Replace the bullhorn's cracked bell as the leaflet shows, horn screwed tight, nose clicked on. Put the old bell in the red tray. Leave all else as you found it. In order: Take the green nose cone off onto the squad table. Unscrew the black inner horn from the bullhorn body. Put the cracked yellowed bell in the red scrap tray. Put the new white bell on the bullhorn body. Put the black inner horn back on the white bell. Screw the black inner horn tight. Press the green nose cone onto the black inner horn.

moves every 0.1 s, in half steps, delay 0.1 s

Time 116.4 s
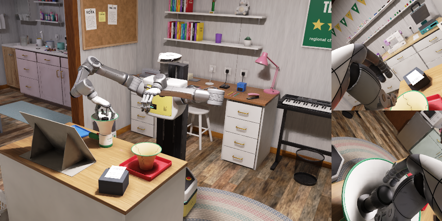C519 R412673700501600499600499501066t512510634i526592635m507593635r489545568e376608781 L478644663485587452526550583032t515474634i525425635m507425635r489424631e578630688

R502496502500416500500r500499502
R502496502502414500500
R502496502502414502500
R502496502502414502500
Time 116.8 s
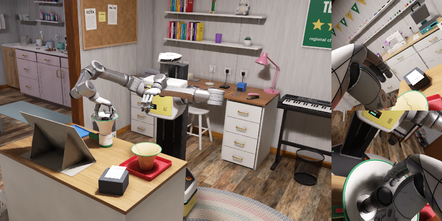C519 R412671700501600499578500563069t512508633i526593635m507593636r489544571e386614764 L478644663485587452526550583032t515474634i525425635m507425635r489424631e578630688

R504494504500414502500e563504447
R504494504500416502500e564490457
R502488504500414504500e578462468
R502478502500414504500e589442478
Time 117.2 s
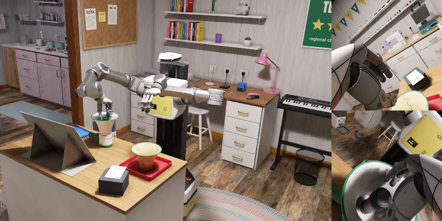C519 R412670700502600499535500594069t512508633i526593635m507593636r489544571e395614758 L478644663485587452526550583032t515474634i525425635m507425635r489424631e578630688

R502466502500414504500e583438490
R502458504500414502500e564444501
R500454504500414502500
R498452504500416502500
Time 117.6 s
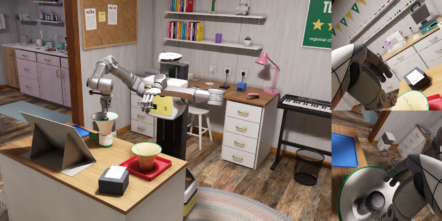C519 R412663700502600500474500597069t512508633i526593635m507593636r489544571e409601757 L478644663485587452526550583032t515474634i525425635m507425635r489424631e578630688

R492456504500420502500
R488464503500430502500
R490478504500456502500
hold
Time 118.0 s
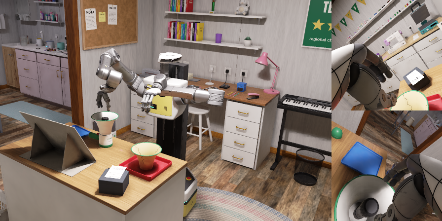C519 R411655700501600501429500570069t512508633i526593635m507593636r489544571e412591763 L478644663485587452526550583032t515474634i525425635m507425635r489424631e578630688

hold
hold
hold
hold
R498502506
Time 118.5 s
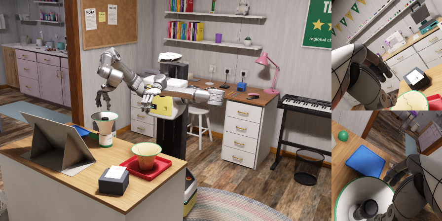C519 R411654700500600501427500568069t512508633i526593635m507593636r489544571e412590764 L478644663485587452526550583032t515474634i525425635m507425635r489424631e578630688

hold
hold
hold
R476500505498482500500
